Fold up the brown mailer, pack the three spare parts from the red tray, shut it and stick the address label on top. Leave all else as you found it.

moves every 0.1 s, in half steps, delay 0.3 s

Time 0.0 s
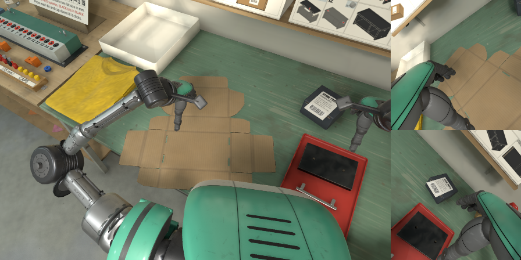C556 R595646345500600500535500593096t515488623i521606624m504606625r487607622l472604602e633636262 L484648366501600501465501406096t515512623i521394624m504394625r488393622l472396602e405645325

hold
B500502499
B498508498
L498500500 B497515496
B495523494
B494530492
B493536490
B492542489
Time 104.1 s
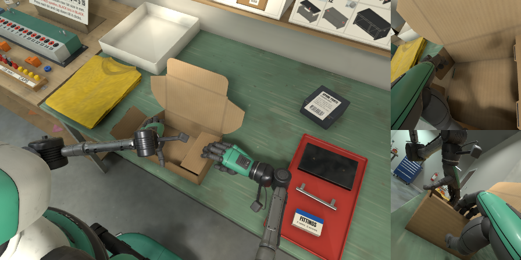C556 R504695348437569537440427533050t515523623i521588625m504589626r487586622l473577610e519666251 L460694367501600502511502401096t515537606i521371607m504370608r487369604l469375583e380669345

Rr500499500l500501500
Lt500498502
hold
Rr500499500l500501500
hold
Rl500501500 Lt501498501
Rl500501500
hold
Rl500501500
Rl500501500
hold
Rl500502500
hold
hold
Rl500501500
Rl500501500
Rl500502500
hold
hold
Rl500501500
Rl500501500
Rl500501500
Rl500501500
hold
Rl500501500
hold
Rl500501500 Lt501499502
hold
Rl500501500
hold
hold
Rl500501500 Lt500499500
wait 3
Rl500501500
hold
hold
Rl500501500
hold
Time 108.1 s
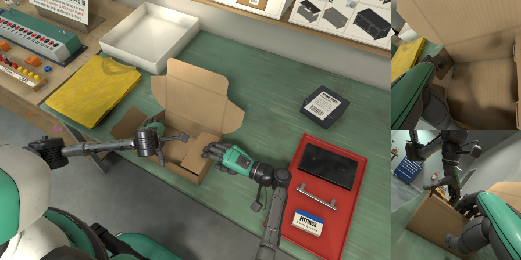C556 R504695348437569537440427533050t515523623i521588625m504589626r487587622l473589609e519666251 L460694367501600502511502401096t515536606i521371607m504370608r487369604l469375583e380669345

Lt501499500
hold
hold
hold
Lt501498502
hold
hold
hold
hold
hold
Lt500498501
hold
hold
hold
hold
Lt500499501
hold
hold
hold
hold
hold
Lt501499501
hold
hold
hold
hold
hold
hold
hold
hold
hold
Lt500499501
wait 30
Lt501499500
hold
hold
hold
Lt501498502
hold
Lt500498502
hold
hold
hold
R504526501
hold
hold
hold
hold
hold
hold
hold
hold
hold
hold
hold
Lt501499501
hold
hold
hold
hold
hold
hold
Lt500499500
hold
hold
hold
hold
hold
hold
hold
hold
hold
hold
hold
hold
hold
hold
hold
hold
hold
hold
R504508501
R502490500
R493484505493502493500
R484484510492502489500r500499500
R476486512492504487500t500492501i500499500m500498500r500493500l500492500
R472488512492504487500t500496501i500501500r500497500l500499500
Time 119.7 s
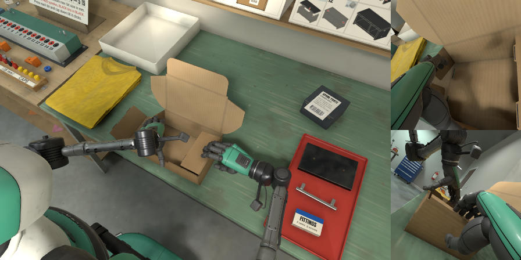C556 R503693348438570536439428534045t515523623i521583625m504584626r487586622l473589609e519665250 L460694367501600501511501401096t515537605i521371607m504370608r487369604l469375583e380669346

R478500509489502482500t500502500i500499500m500499500r500494500l500496499
R489510506487500478500t501507499i500497500r500491500l500493499
R495518503486500476500l500489500
R495524503485500477500m500498500r500494500
R498534502489500482500
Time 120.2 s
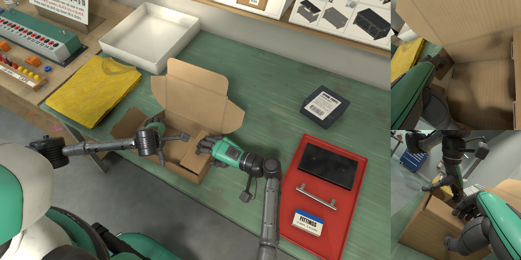C556 R498691350451582530430442542041t515520624i521575625m504577625r488580622l473584609e522662249 L460694367501600501510501401096t514537605i521371607m504370608r487369604l469375583e380669346

R502544500492500489500
R504548499499500504500t500503500e494508497 Lt501500501
R507548497505500519500r500498499
R509548495508500524500r500498499
R509544497508500524500r500498499
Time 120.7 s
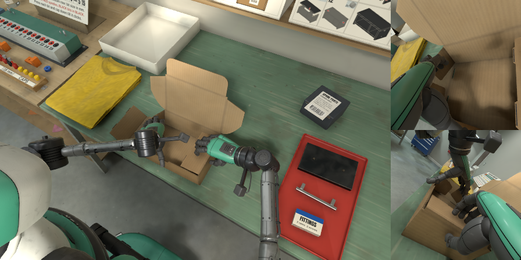C556 R499692350461588526424453545039t516525623i521578625m504579624r488575622l473574610e524660249 L460694367501600502511502401096t515536606i521371607m504370608r487369604l469375583e380669345

R507538497505500517500m500493500r500499500
R506532499500500510500r500499500
R508530499499502506500r500499500
R508528499499502506500r500499499
Rr500499500l500501500 Lt500500499
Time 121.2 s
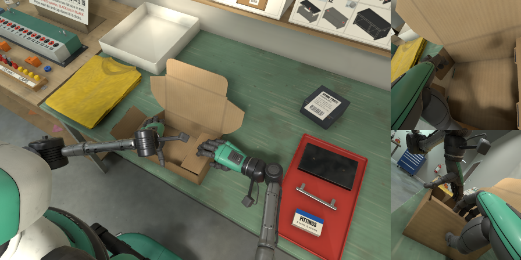C556 R500694350443574536436433537043t515526623i521583625m504584626r487581622l473574610e520665249 L460694367501600502511502401096t515536606i521371607m504370608r487369604l469375583e380669345

hold
R506524501496502497500r500499500l500501500
Lt500499501
hold
R504518501r500499500l499501500
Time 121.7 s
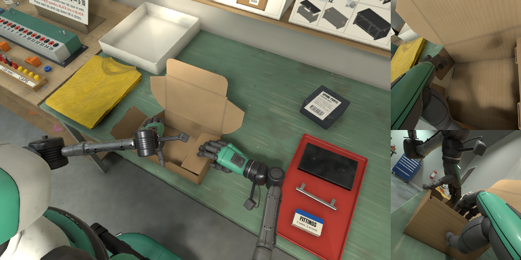C556 R500695349439570538440428535045t515526623i522586626m504586626r487584622l473576610e518667250 L460694367501600502511502401096t515537605i521371607m504370608r487369604l469375583e380669345

R502504502493500495500
R498488502491500493500i499490500m500492499l500501500
R498478502496502497500i500498500m500498500r500500499l501500500
R500474500503502507500t500502500i500504500m500504500r500501500
R505476497511500520500t500502500r500501500
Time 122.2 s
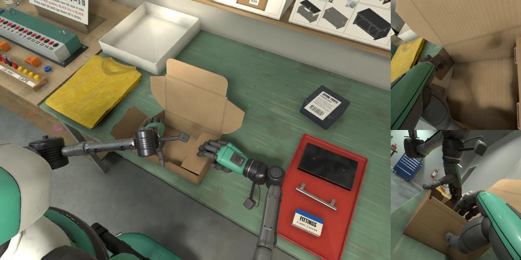C556 R500694350441572536438431537044t515524624i521582626m504583626r487584622l472577610e519666249 L460694367501600501511501401096t515537606i521371607m504370608r487369604l469375583e380669345

R507482495518500529500i500504500r500499501
R507488497519500533500i500501500r500496500
R509488497517500531500i500499500
R504492499511500520500t501502499i500497500m500499500e490506511
R500496500505500507500i500496500m500498500 Lt502500501
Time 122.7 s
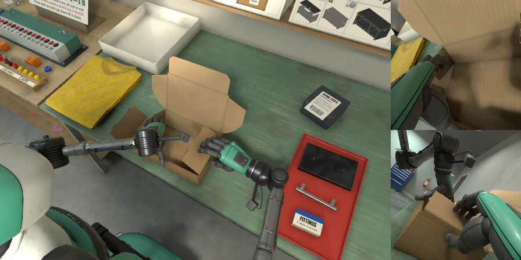C556 R501688349429556543452417529048t515524624i522586626m504586626r487583622l473577610e516669250 L460694368500600501510501401096t514537606i521371607m504370608r487369604l469375583e380669346

Rt501503499i500495500m500496500
Rm500496500
Rm500496500 Lt501500500i500502502m500502502r500502502l501502502
Rt500504499 L496506497498496500500t500495503m500502501r500506505l502505505
L495508495494494499500l501504505
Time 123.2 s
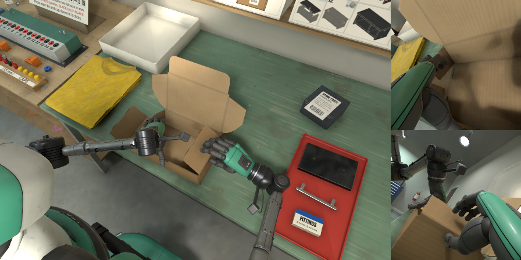C556 R501686349425547546460412524043t515524623i521581626m504583626r487581622l473577610e515670251 L460694368500600501510501401096t515537606i521371607m504370608r487369604l469375583e380669345

L495508495492494499500t500495504i500502501m500501500r500504504
L495508495490494498500t501496503
Rt501503500 L497508495490494498500t501496503
L496508497490494498500i500501501m500501501r500501501l501501501
Rt501502500 L496506497
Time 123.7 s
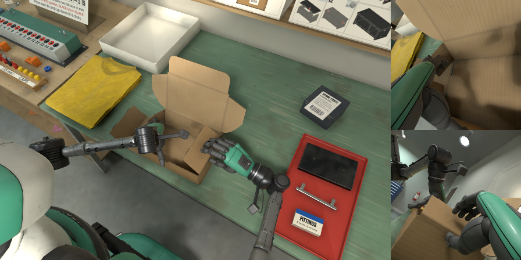C556 R501686349425547546460412524040t515526623i521580626m504581626r487581622l473577610e515670251 L460695366502600495515494401096t514534608i521374609m504372609r487375610l470379589e380670344

Lt501497502
Li500501501m500501501r500501501l500501501
Rt501501500
Lt500497502
Lr500501500
Li500501500r500501500l500501501
Rt501500500 Lt501497502i500501501m500501501
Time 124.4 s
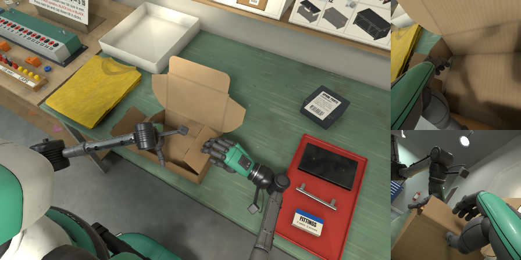C556 R501686349425547546460412524040t515526623i521580626m504581626r487581622l473577610e515670251 L459696366503599490517489402096t515531611i521376611m504374611r487378612l471382591e380670344

hold
hold
Lt501497502r500501501
Li500501500
Rt501500500 Lt500497502
hold
hold
hold
Lt501497502
hold
Rt501499500
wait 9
Rt500501500
hold
hold
hold
hold
hold
hold
hold
hold
Rt499500500
hold
hold
hold
hold
hold
Rt500501500
hold
hold
hold
hold
hold
hold
hold
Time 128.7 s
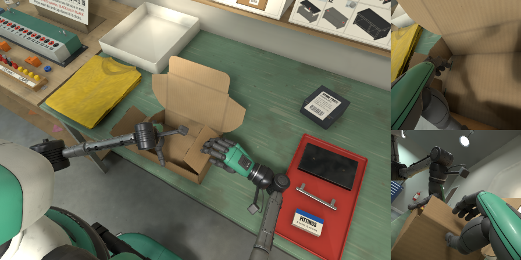C556 R501686349425547546460412524040t516525624i521580626m504581626r487581622l473577610e515670251 L459696365503599490517489402096t515530612i521377612m504374612r487379613l471382591e380670344

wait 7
Rt501500501
hold
hold
hold
hold
hold
hold
Rt500500499
Rt500499499
hold
R498502502497500495500t500501500i500498500m500498500r500498500l500498500
R493504505490500484500t500502500
R491506507486500476500t500502500
R489506508484500473500t500502500
R489506508484500473500
R489506508484500473500
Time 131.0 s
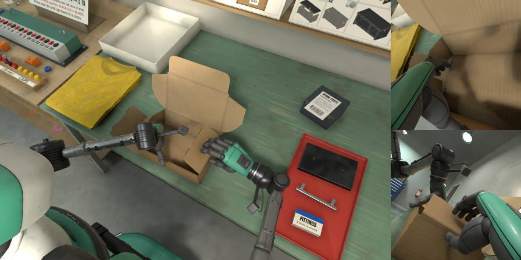C556 R501687349429555543453417529038t515526623i521579626m504579626r487579622l474576609e517668250 L459696365503599490517489402096t515529612i521377612m504374612r487379613l471382591e380670344

R491506507487500478500 L500496500m500501500r500496497l500497497e497486518
R495504503 L502476500t501498502i500500501m500501501e494452552
L500458502500500500500t501499501e495424572
Rt500499501 L498448502t500503498i500498499m500498499r500497497l499498497e497414570
Rm500498501 L497448504500502500500t500508494i500495496m500495497r500495496l499496496e497422556
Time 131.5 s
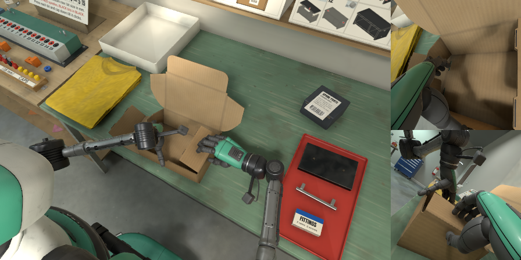C556 R499689351443575534436434538037t515528623i521578626m504580626r488579622l474575610e521664249 L459695365503599490517489402096t515528613i521377612m504375612r487377611l471380590e380666349

L496450512498508500500t500509493i500494495m500495496r500495495l499496495e494436540
Rt501500500 L495460521496516501500i500495496e484452528
L493476533496526501500r500498498e471466520
Rt500500499m500498500 L492486541496534501500
L491490545496536501500
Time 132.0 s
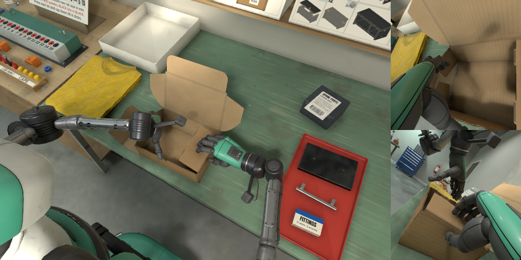C556 R499689351443575535436434538037t515527624i521578626m504580626r488579622l474575610e521664249 L459681367503599490513489401096t515535608i521372608m504371609r487370605l470377586e378647362

L491500535498528500500
Rm500498500 L492516515500516500500
L496522501
Rm500497500 L498514500500502500500
hold
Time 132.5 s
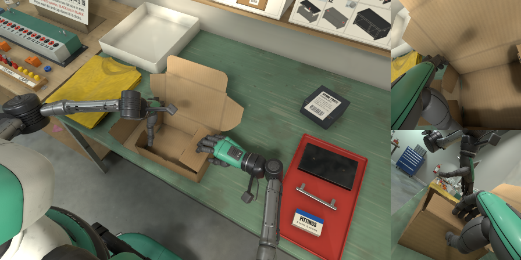C556 R499689351443575535436434538037t515527623i521578626m504580626r488579622l474575610e521664249 L457679377499599487486487402096t515536607i521370607m504370608r487369604l470376585e369643364

hold
hold
hold
hold
L500498498
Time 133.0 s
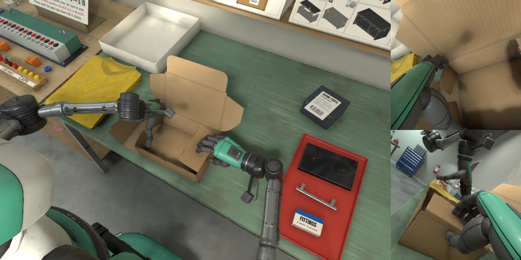C556 R499689351443575535436434538037t515527623i521578626m504579626r488579622l474575610e521664249 L456682377498599487484487402096t515536607i521370607m504370608r487369604l470376585e369644364

hold
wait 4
Rm500496499
hold
hold
hold
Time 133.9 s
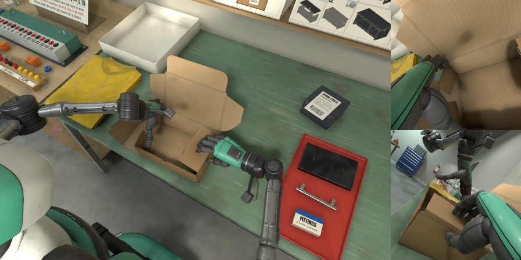C556 R499689351443575535436434538037t515527623i521578626m504579626r488579622l474575610e521664249 L456682376498599487485487402096t515536607i521370607m504370608r487369604l470376585e369644364

hold
hold
hold
hold
Rm500496500
Rt500501500
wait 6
Rt500501501
hold
hold
hold
Rt500500499m500496500
hold
hold
hold
hold
hold
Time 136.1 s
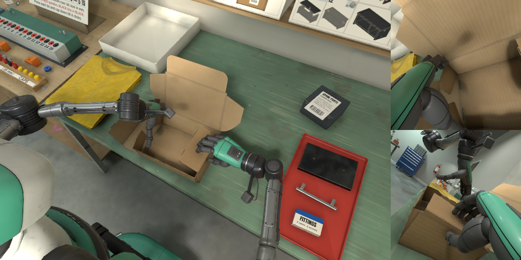C556 R499689351443575535436434538037t515527623i521578626m504579626r487579622l474575610e521664249 L456682376498599487485487402096t515536607i521370607m504370608r487369604l470376585e369644364

hold
hold
hold
hold
hold
hold
Rm500496499
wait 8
Rt500501500
hold
hold
hold
hold
hold
Rm500496500
hold
hold
hold
Rt501501500
hold
hold
hold
Rt500501500
hold
L496504499
L492512499500498500500
L490518498
L490520498
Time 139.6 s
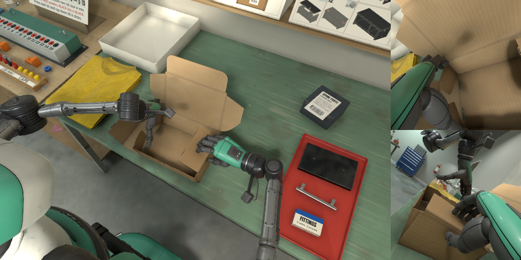C556 R499689351443575535436434538037t516527623i521578626m504579626r488579622l474575610e521664249 L456682376498599487485487402096t515536607i521370607m504370608r487369604l470376585e369644364

L490518496
L491514491
L492512487500498500500
L492512487
Rt500500499 L492512487
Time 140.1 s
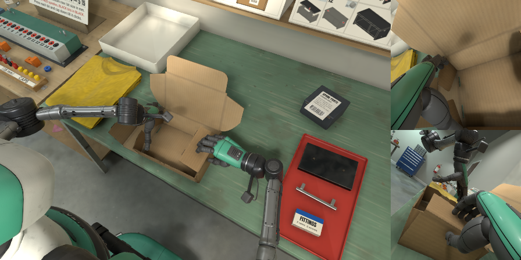C556 R499689351443575535436434538037t516527623i521578626m504579626r488579622l474575610e521664249 L454686375498599487485487402096t515536607i521370607m504370608r487369604l470376585e366646363

L492514487500500500500
L492518487504500499500r500503503
L494522487508500499500r499506505
Rt500500501 L496526489510500500500r499508506
Rm501497499 L497528491512500498500r500510507
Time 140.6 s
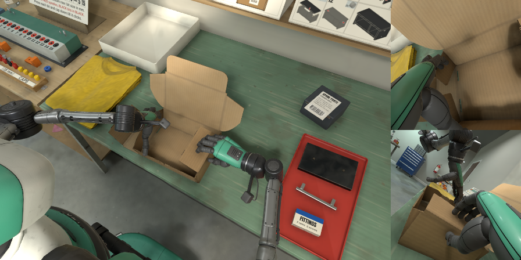C556 R499689351443575535436434538037t516527623i521578626m504579626r488579622l474575610e521664249 L452689372499599489486489402096t515536607i521370607m504370608r488364600l470376585e364648362

Rm501498499 L499524496510502498500r502509506e494502497
Rm501499499 L500516500502502498500r503508506
L502508502r502504503
Rt500501500m499500500 Lr501497498
hold
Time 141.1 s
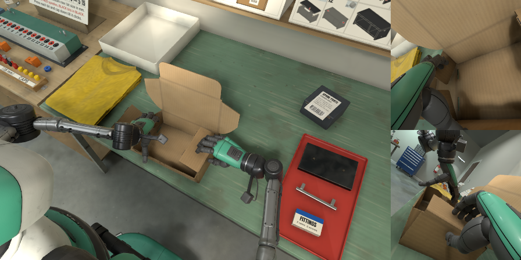C556 R499689350443575534436434539036t515526624i521578626m505577626r488579622l474575610e521664249 L451694370500600502486502401096t515536607i521370607m504370608r486370604l470376585e363649361

Rm499500501 Lr500496497
Rm500501501
hold
Lt500499499
hold
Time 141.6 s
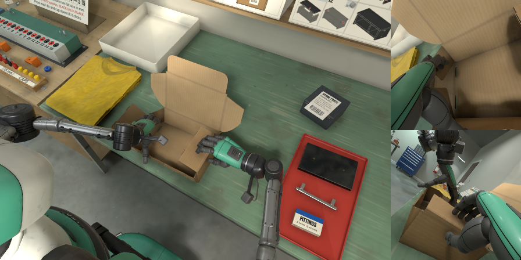C556 R499689351443575534436434539036t516527624i521578626m504578626r488579622l474575610e521664249 L451695371500600500486500401096t515537606i521370607m504370608r488369604l470376585e363649361

hold
Rm500501500
Lt501500500
hold
Rm499500500
Lt501500501
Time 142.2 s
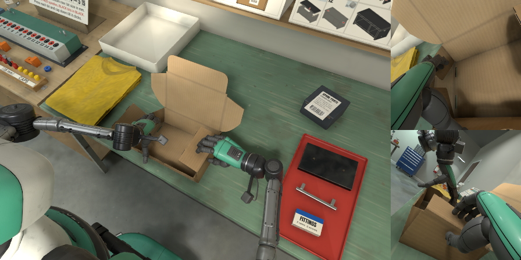C556 R499689351443575534436434539037t516527624i521578626m504579626r488579622l474575610e521664249 L451695371500600500486500401096t514536606i521370607m504370608r488369604l470376585e363649361

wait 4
Rt500500499m501500500
hold
hold
Rm500499500
Rm500499500
Rt500500501
hold
hold
Rm500499500
hold
hold
hold
Rt500500499
